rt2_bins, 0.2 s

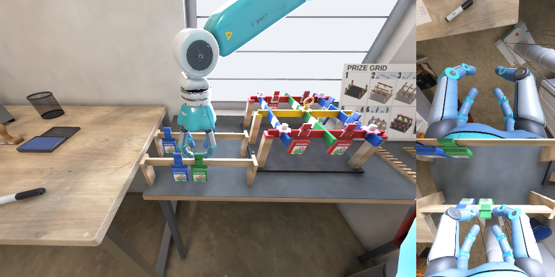R 402 -174 888, -1 2 -100, -98 -21 1, 37, tips 0 -25 123, 25 0 123, 0 26 123, -25 0 123. L 366 283 1082, 0 0 -100, 6 -100 0, 48, tips 0 31 123, 31 0 123, 0 -31 123, -31 0 123. Base. Head -32 38. Camera 149 -46 1142, 67 -42 -62, -53 -85 0

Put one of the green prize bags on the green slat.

0 129 128 120 128 128 128 195 128 130 128 126 128 128 128 126 128 130 128 128 128 128 128 128 128 128 158 128 128 128 128 128 128 128 128 128 128 128 128 128 128 128 128 128
